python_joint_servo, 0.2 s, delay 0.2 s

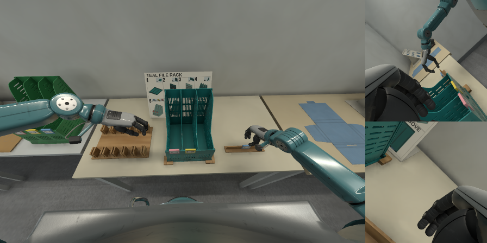R joints -5 52 -12 114 29 -55 31, 409 -360 114, 0 0 -100, 100 0 0, 26, tips 15 27 124, 21 67 126, 4 68 126. L joints 86 67 -102 116 130 -35 -69, 378 157 270, 5 -31 -95, -5 95 -31, 18, tips 15 -31 124, 21 -63 125, 4 -63 125. Torso joints 382. Base. Camera 119 -3 680, 60 -2 -80, -4 -100 0
right.servo_j([-0.081, 0.913, -0.202, 1.981, 0.512, -0.955, 0.548])
right.gripper.move(0.026)
right.move_thumb(0.015, 0.027, 0.124)
right.move_index(0.021, 0.067, 0.126)
right.move_middle(0.004, 0.068, 0.126)
left.servo_j([1.505, 1.169, -1.784, 2.027, 2.273, -0.619, -1.213])
left.gripper.move(0.018)
left.move_thumb(0.015, -0.031, 0.124)
left.move_index(0.021, -0.063, 0.125)
left.move_middle(0.004, -0.063, 0.125)
torso.move(0.382)
base.move(0.000, 0.000, 0.000)

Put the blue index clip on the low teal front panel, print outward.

right.servo_j([-0.076, 0.896, -0.224, 1.857, 0.524, -0.846, 0.489])
right.move_thumb(0.015, 0.026, 0.124)
left.servo_j([1.505, 1.168, -1.784, 2.026, 2.272, -0.619, -1.212])
